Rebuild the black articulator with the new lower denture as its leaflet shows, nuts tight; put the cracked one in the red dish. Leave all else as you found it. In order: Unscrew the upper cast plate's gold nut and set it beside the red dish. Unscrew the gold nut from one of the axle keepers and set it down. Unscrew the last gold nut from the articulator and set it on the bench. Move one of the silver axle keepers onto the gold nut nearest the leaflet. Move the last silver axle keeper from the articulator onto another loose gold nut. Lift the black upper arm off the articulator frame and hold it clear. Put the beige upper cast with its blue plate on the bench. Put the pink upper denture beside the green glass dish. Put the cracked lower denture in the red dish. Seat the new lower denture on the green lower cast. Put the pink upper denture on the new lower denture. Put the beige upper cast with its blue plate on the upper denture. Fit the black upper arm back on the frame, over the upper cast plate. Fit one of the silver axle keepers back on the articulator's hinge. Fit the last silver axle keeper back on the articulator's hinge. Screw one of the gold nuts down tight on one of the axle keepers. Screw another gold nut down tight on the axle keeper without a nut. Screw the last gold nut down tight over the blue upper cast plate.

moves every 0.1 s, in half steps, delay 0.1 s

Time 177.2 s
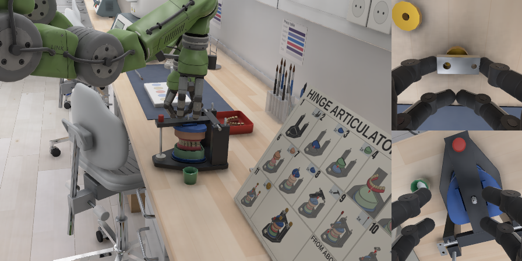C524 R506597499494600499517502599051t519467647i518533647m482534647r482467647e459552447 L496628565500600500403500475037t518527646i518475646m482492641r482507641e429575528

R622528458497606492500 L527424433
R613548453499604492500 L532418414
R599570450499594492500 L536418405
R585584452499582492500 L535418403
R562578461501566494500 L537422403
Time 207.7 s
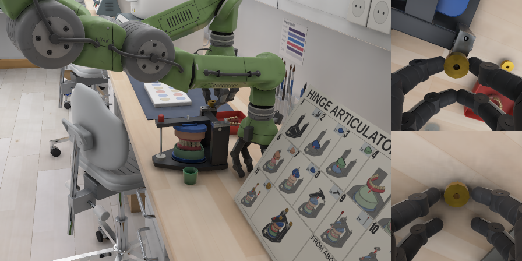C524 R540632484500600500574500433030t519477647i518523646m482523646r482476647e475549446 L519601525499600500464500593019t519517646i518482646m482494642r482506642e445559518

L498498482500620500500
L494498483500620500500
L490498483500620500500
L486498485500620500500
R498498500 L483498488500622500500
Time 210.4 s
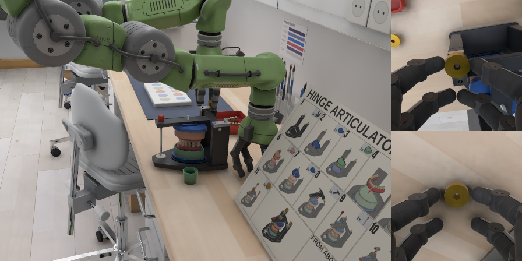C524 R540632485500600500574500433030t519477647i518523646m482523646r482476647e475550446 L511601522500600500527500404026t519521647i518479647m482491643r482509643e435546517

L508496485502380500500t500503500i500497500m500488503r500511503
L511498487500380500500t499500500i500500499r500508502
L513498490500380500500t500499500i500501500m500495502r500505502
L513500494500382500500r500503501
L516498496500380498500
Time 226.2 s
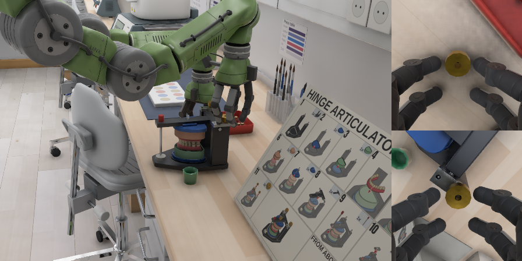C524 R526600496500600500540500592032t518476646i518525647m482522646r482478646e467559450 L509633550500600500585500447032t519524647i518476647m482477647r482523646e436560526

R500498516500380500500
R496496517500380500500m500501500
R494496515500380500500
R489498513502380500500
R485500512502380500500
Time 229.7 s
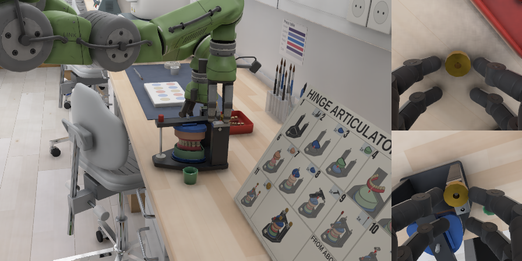C524 R517600498500600500499500400022t518480646i518519647m482515646r482485646e460546447 L509633550500600500585500447032t519524647i518476647m482477647r482523646e436561526

Rt500514495i500481493m500486493r500515493
R498498504500526500500t500514495i500479492m500485494r500515493
R501498510500572500500t500514495m500490496
R504498514500606498500i500479492r500507497
R508498515500618498500
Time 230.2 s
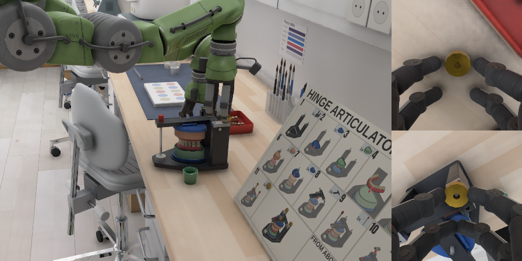C524 R518600500500600499457499410018t518483646i518517646m482506642r482494642e461547448 L509632550500600500585500447032t519524647i518476647m482477647r482523646e436561526

R510498513500620500500
R513498509502622500500
R515500506500620498500
R516500502500620498500
R516498498500620500500
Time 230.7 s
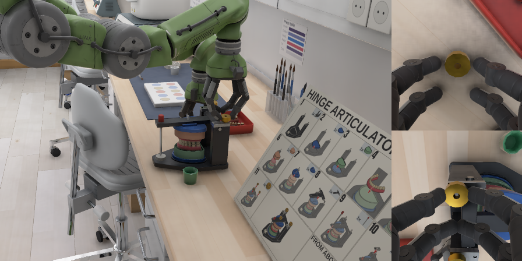C524 R522600502500600499400500494018t518483646i518517647m482506642r482494642e465550452 L509633550500600500585500447032t519524647i518476647m482477647r482523646e436561526

R515498494502620500500
R515498490500620500500
R513500486500620500500
R510500485500620500500
R506498483500622500500
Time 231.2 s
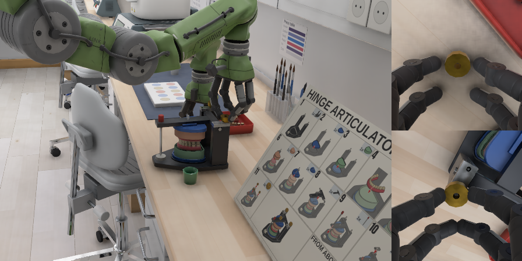C524 R526600500500600500446500584018t518483646i518517646m482506642r482494642e468554452 L509633550500600500585500447032t519524647i518476647m482477647r482523646e436561525

R504498481500620500500
R500500480500620500500
R496500480500620500500
R492498481500620500500
R488498483498620500500
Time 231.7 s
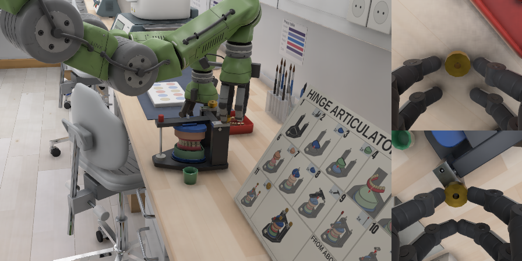C524 R526600496500600501548500588018t518483646i518517647m482506642r482494642e467558449 L509633550500600500585500447032t519524647i518476647m482477647r482523646e436561525

R484500486498622500500
R483500490500620500500
R481500492500620500500
R483500496500594500500
R490500499500548500500
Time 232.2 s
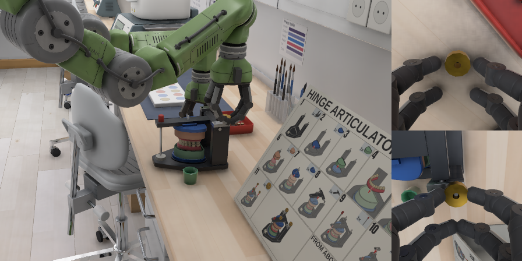C524 R522600493500600500600500505018t518483646i518517647m482506642r482494642e465563448 L509632550500600500585500447032t519524647i518476647m482477647r482523646e436561526

R496498498500514500500
hold
hold
Rt500507497i500489496m500496498r500504498
R498500498500498500500t500501500i500500501m500499500r500501500
Rt500499500i500501500m500501500r500499500
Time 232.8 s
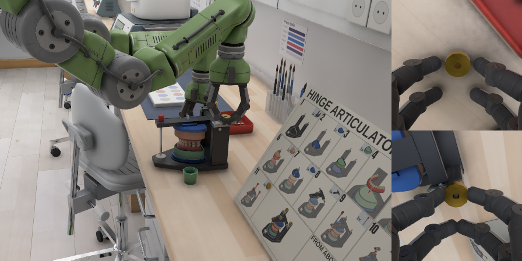C524 R522600493500600500600500499020t518482646i518518647m482506642r482494642e465563448 L509633550500600500585500447032t519524647i518476647m482477647r482523646e436561526

R498498500500492500500t500498500i500501500m500502500r500498500
R504500500500454500500t500498500i500502500m500502500r500498500
R510500501500410500500t500497500i500502500m500503500r500497500
R515498504500384500500t500496500i500504499m500510502r500490502
R513496507500378500500t500497500i500504499m500512503r500488503
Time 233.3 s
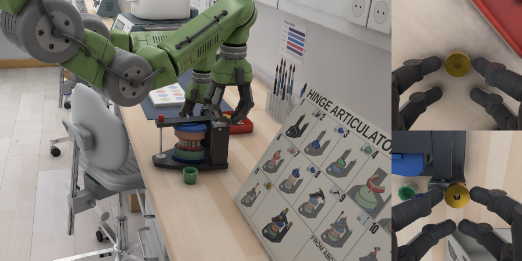C524 R524600494500600500587500550028t518478647i518522647m482511643r482489643e466561448 L509633550500600500585500447032t519524647i518476647m482477647r482523646e436561526

R511496509500378500500i500503499m500511503r500489503
R507498511502380500500i500501500m500507502r500493502
R504498516502380500500r500496501
R500498516500380500500m500502501
R496498517500380498500
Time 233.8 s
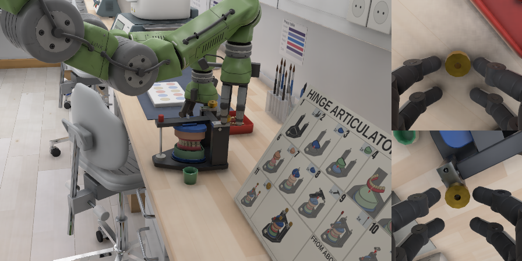C524 R526600498499600500497500600032t518476647i518524646m482522646r482478646e468557451 L509633550500600500585500447032t519524647i518476647m482477647r482523646e436561525

R494498515502380498500
R489498513502378500500
R485498512500380500500
R483500510500378500500
R483498506500380500500r500499500
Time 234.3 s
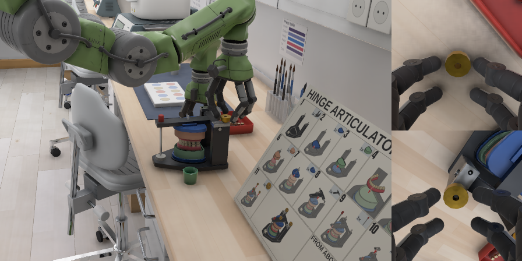C524 R524600502500600500410500544032t518476647i518524646m482523647r482477646e467553452 L509633550500600500585500447032t519524647i518476647m482477647r482523646e436561526

R480498500500380500500
R479498496500380500500
R479500492500378500500
R481500490500380500500
R485500488500380500500
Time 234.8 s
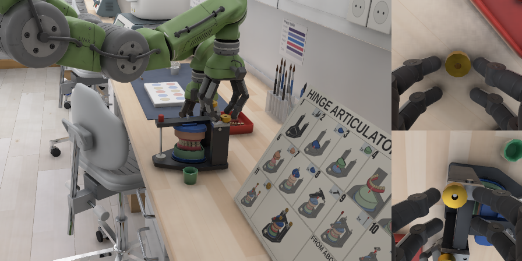C524 R519600501500600499418500443032t518476647i518524646m482523647r482476646e463551450 L509633550500600500585500447032t519524647i518476647m482477647r482523646e436561526

R488498485500378500500
R490498481500378500500
R492498481500386500500
R494498487500428500500
R499498494500472500500
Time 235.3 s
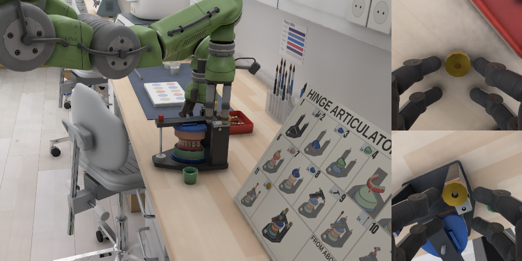C524 R517600498501600500499500400032t518476647i518524646m482523647r482476646e460549446 L509633550500600500585500447032t519524647i518476647m482477647r482523646e436561526

hold
hold
R498500500500500500500t500503500i500498500m500497500r500502500
R500500502t500505500i500492500m500495500r500508500
Rt500505500i500490500m500495500r500509500
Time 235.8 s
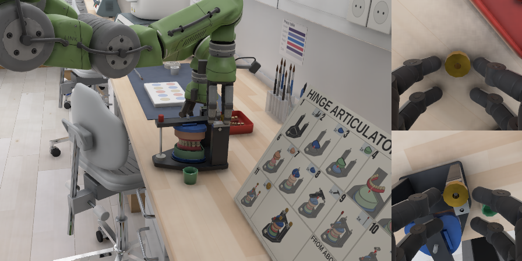C524 R517600498500600500501500400027t518479647i518522647m482521647r482479646e460548447 L509633550500600500585500447032t519524647i518476647m482477647r482523646e436561526

Rt500505500i500495500m500495500r500504500
R498498498t500505500i500501500m500495500r500504500
Rt500505498i500492497m500494498r500505498
Rt500509496i500484494m500488495r500513495
R498498498500508500500t500513494i500477491m500483492r500517492
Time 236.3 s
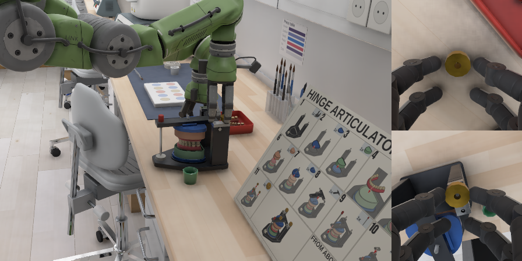C524 R517600498500600500501500400020t518483646i518519647m482512645r482489644e460548447 L509633550500600500585500447032t519524647i518476647m482477647r482523646e436561526

R499498506500548500500i500478491m500487494r500513494
R501498512502592500500t500514494i500478491m500491496r500509496
R506498515502616500500
R508498515500620500500
R512498513500622500500
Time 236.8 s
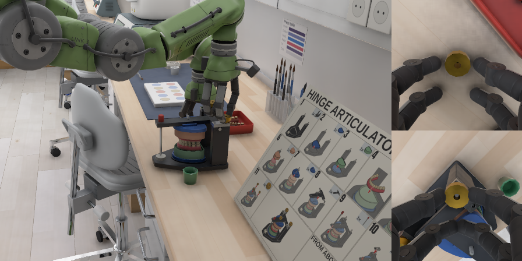C524 R519600501500600500433500426018t518483646i518518646m482506642r482495642e462551449 L509632550500600500585500447032t519524647i518476647m482477647r482523646e436561526

R513498509500620500500
R515498504500620500500
R516498502500622500500
R516498498500622498500
R515498494500620498500
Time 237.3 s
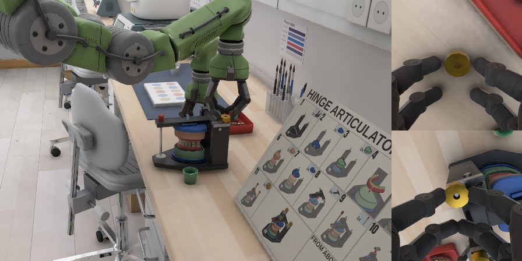C524 R523600502500600500403500524018t518483646i518517646m482506642r482495642e466554452 L509633550500600500585500447032t519524647i518476647m482477647r482523646e436561526

R513498490500620500500
R513498486500622500500
R510498485500620500500
R506498483500620500500
R502498482500622500500
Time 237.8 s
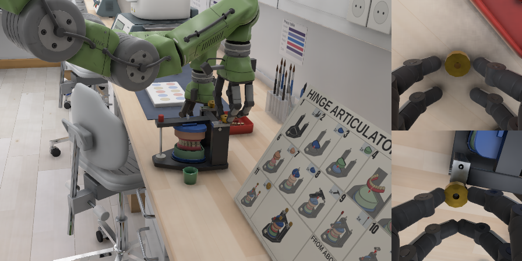C524 R526600499500600500474500597018t518482646i518517646m482506642r482495642e468557451 L509633550500600500585500447032t519524647i518476647m482477647r482523646e436561526

R498498480500622500500
R494498481500622500500
R490498483500620500500
R486498485500620500500
R485498488500622500500
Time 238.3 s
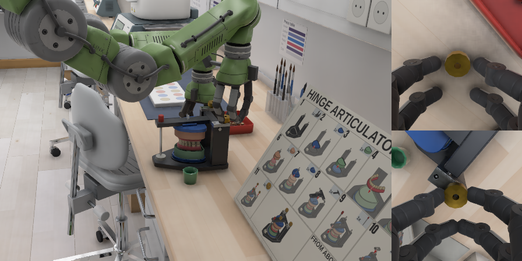C524 R525600495500600500573500568018t518482646i518517646m482506642r482495642e467561449 L509633550500600500585500447032t519524647i518476647m482477647r482523646e436561526

R483498492500622500500
R481498494498614500500
R488498497500572500500
R494498499500528500500
hold
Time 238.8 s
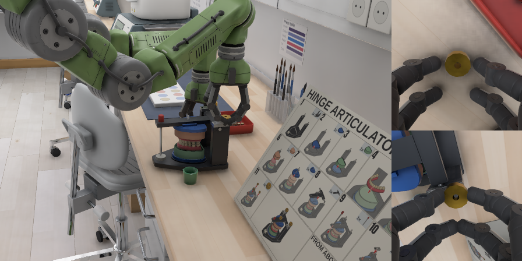C524 R522600493500600500600500499018t518482646i518517646m482506642r482495642e465564448 L509633550500600500585500447032t519524647i518476647m482477647r482523646e436561526

hold
Rt501512496i500485494m500493497r500506497
Rt500504498i500495498m500498499r500502499
Rt500499500i500501500m500501500r500499500
R500498500500494500500t500499500i500501500r500499500
R504498500500454500500t500498500i500501500m500502500r500498500
R510498501500410500500t500498500i500502500m500502500r500498500
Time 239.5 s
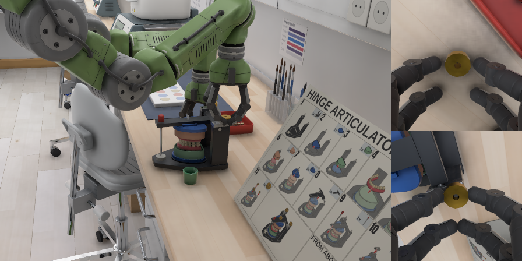C524 R522600494500600500600500504022t518480647i518519647m482508643r482493643e465564448 L509633550500600500585500447032t519524647i518476647m482477647r482523646e436561526

R512500503500386500500t500495500i500505500m500508501r500492501
R511500507500380500500t500497500i500505500m500511503r500488503
R509498509500380500500i500503500m500511503r500488503
R507498511500382500500m500508503r500491503
R504498514502382500500m500505501
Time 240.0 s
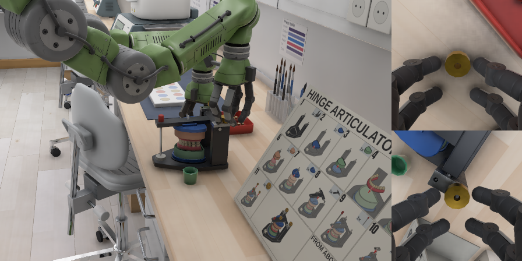C524 R525600496500600500550500587032t518476647i518524647m482519646r482481645e468560450 L509633550500600500585500447032t519524647i518476647m482477647r482523646e436561526

R500498516502380500500r500497501
R498498516500380500500
R494498515500380500500m500501500
R489498513500382500500
R485498512502382500500
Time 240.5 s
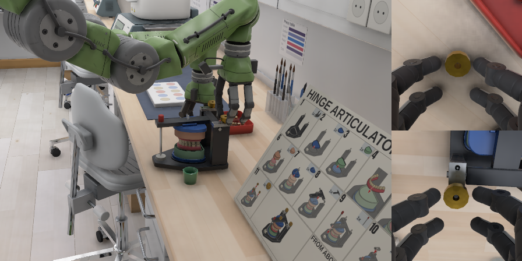C524 R525600500500600500448500585032t518476647i518524647m482523646r482477647e468556452 L509633550500600500585500447032t519524647i518476647m482477647r482523646e436561526

R483498510502380500500
R483498506500380500500
R482498502500380500500
R480498498500382500500
R479500494500380500500
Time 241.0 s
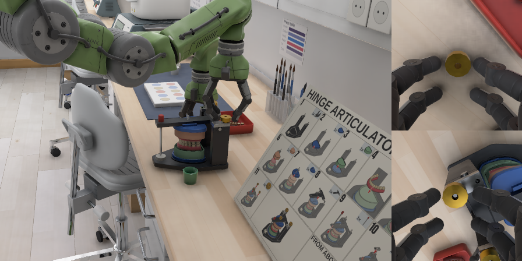C524 R521600502500600500400500496032t518476647i518524647m482523646r482477647e465554451 L509633550500600500585500447032t519524647i518476647m482477647r482523646e436561526

R481500490502380500500
R485498488502380500500
R486498483500382500500
R490498481500382500500
R492500481500380500500
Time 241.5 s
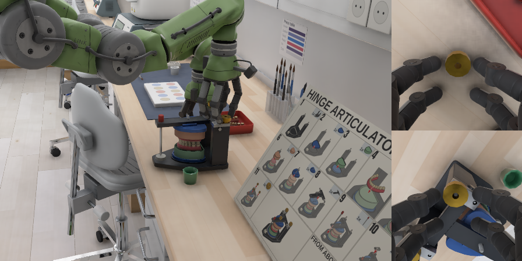C524 R517600500500600500454500411032t518476647i518524647m482523646r482477647e461551448 L509633550500600500585500447032t519524647i518476647m482477647r482523646e436561526

R498498480500380500500
R500498480500382500500
R504498481500382500500
R506500483500388500500
R505498489500426500500e502474496 Le502502502
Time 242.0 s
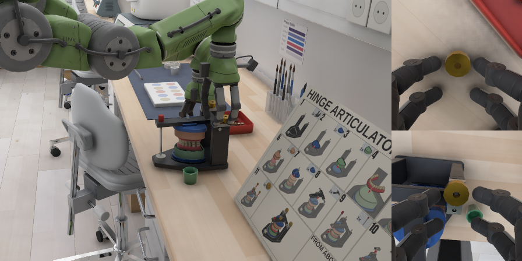C524 R518600495500600500555500417032t518476647i518524647m482523646r482477647e460548445 L509633550500600500585500447032t519524647i518476647m482477647r482523646e436561526

Re502482498
hold
hold
R500498500500500500500t500503500i500497500m500498500r500503500
Rt500505500i500494500m500496500r500505500
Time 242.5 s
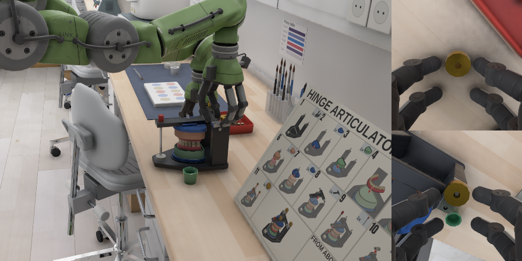C524 R519600494500600500572500431030t518477647i518524647m482523646r482477647e460545445 L509633550500600500585500447032t519524647i518476647m482477647r482523646e436561526

Rt500505500r500505500
Rt500505500i500494500m500496500r500505500
R498498500t500505500i500497500m500496500r500505500
Rt501500500i500499499m500496500
Rt500502499i500497499m500499500r500501500
